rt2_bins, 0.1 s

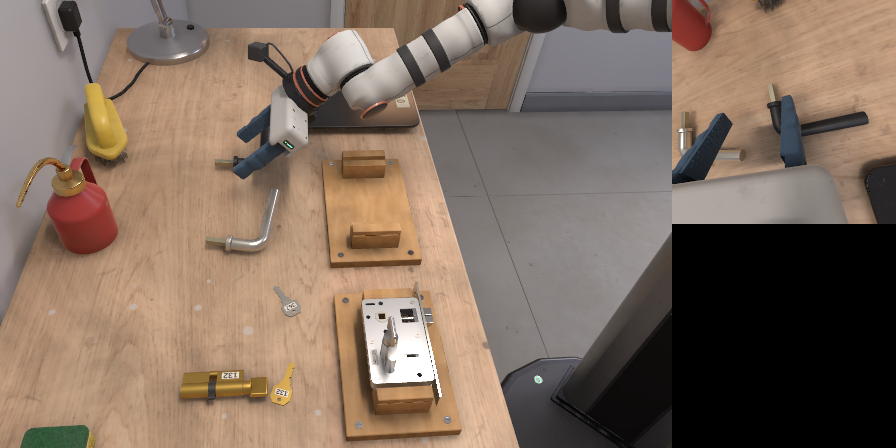R 323 -730 52, 51 -54 -67, -72 -69 0, 77. Camera 788 -169 616, -54 -42 -73, -65 76 4

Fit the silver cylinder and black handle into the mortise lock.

0 128 130 122 128 129 128 145
